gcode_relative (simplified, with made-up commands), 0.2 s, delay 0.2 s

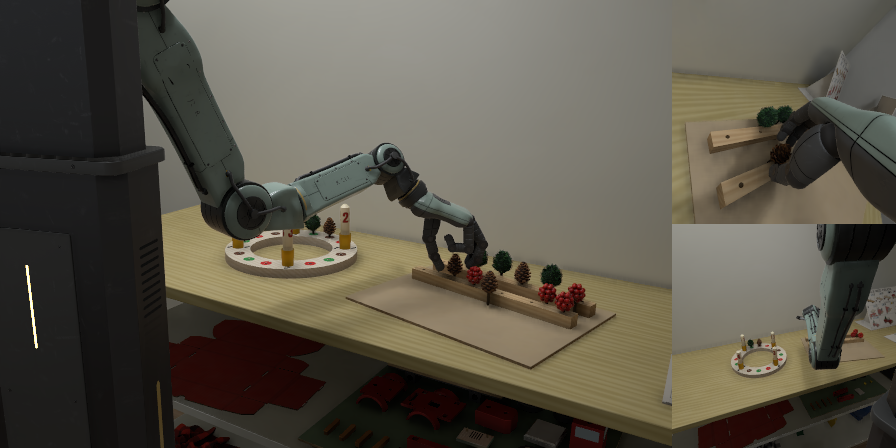R 542 -445 62, 3 -15 -99, 20 -97 15, 42, tips 19 26 149, 31 87 150, 8 87 150, -13 48 79. Base. Camera -813 -559 506, 93 26 -26, 27 -96 1

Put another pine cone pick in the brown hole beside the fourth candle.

G91 G1 X0.1 Y0.0 Z-0.8 A0.0 B0.0 C0.0 S25.8
M100 (thumb) 0.2 3.7 0.0
M100 (index) 0.0 -3.4 0.0
M100 (middle) 0.0 -3.4 0.0
